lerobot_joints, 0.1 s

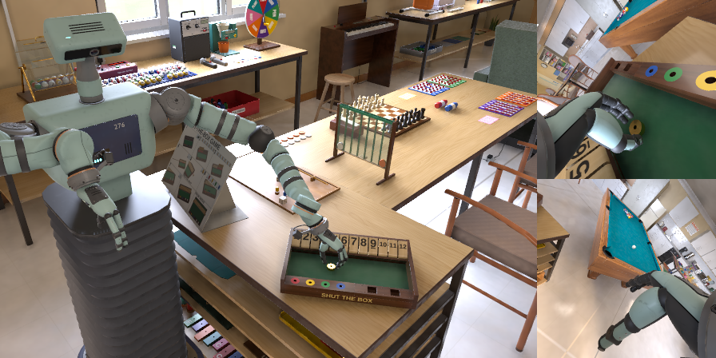R joints 94 75 -71 129 101 -96 107, 434 -174 381, 0 0 -100, 100 0 0, 81, tips 13 -10 103, 20 89 104, 5 90 105. L joints 44 57 -61 66 -153 49 -129, 566 438 38, 0 0 -100, -91 -42 0, 29, tips 13 -19 104, 20 -61 106, 6 -61 105. Torso joints 333. Base. Camera 1237 -462 973, -63 59 -50, 68 74 1
{"right_j1.pos": 94.2, "right_j2.pos": 74.7, "right_j3.pos": -71.0, "right_j4.pos": 128.8, "right_j5.pos": 101.3, "right_j6.pos": -95.5, "right_j7.pos": 107.3, "right_grip.pos": 100, "right_thumb_x.pos": 12.6, "right_thumb_y.pos": -10.4, "right_thumb_z.pos": 103.3, "right_index_x.pos": 19.9, "right_index_y.pos": 88.9, "right_index_z.pos": 104.3, "right_middle_x.pos": 5.3, "right_middle_y.pos": 89.6, "right_middle_z.pos": 105.3, "left_j1.pos": 43.8, "left_j2.pos": 56.9, "left_j3.pos": -60.6, "left_j4.pos": 66.2, "left_j5.pos": -152.9, "left_j6.pos": 48.6, "left_j7.pos": -129.1, "left_grip.pos": 36, "left_thumb_x.pos": 12.7, "left_thumb_y.pos": -19.0, "left_thumb_z.pos": 104.4, "left_index_x.pos": 20.1, "left_index_y.pos": -60.8, "left_index_z.pos": 105.5, "left_middle_x.pos": 5.6, "left_middle_y.pos": -60.6, "left_middle_z.pos": 105.1, "t1.pos": 333.4, "forward.pos": 0.0, "left.pos": 0.0, "turn_left.pos": 0.0}

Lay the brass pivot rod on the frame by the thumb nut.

{"right_j1.pos": 94.2, "right_j2.pos": 74.7, "right_j3.pos": -71.0, "right_j4.pos": 128.8, "right_j5.pos": 101.3, "right_j6.pos": -95.5, "right_j7.pos": 107.3, "right_grip.pos": 100, "right_thumb_x.pos": 12.6, "right_thumb_y.pos": -10.3, "right_thumb_z.pos": 103.3, "right_index_x.pos": 20.0, "right_index_y.pos": 88.9, "right_index_z.pos": 104.3, "right_middle_x.pos": 5.4, "right_middle_y.pos": 89.6, "right_middle_z.pos": 105.3, "left_j1.pos": 45.3, "left_j2.pos": 61.7, "left_j3.pos": -60.7, "left_j4.pos": 72.8, "left_j5.pos": -152.9, "left_j6.pos": 54.2, "left_j7.pos": -128.0, "left_grip.pos": 41, "left_thumb_x.pos": 12.8, "left_thumb_y.pos": -16.4, "left_thumb_z.pos": 104.4, "left_index_x.pos": 20.2, "left_index_y.pos": -62.1, "left_index_z.pos": 105.5, "left_middle_x.pos": 5.5, "left_middle_y.pos": -62.3, "left_middle_z.pos": 105.1, "t1.pos": 333.5, "forward.pos": 0.0, "left.pos": 0.0, "turn_left.pos": 0.0}
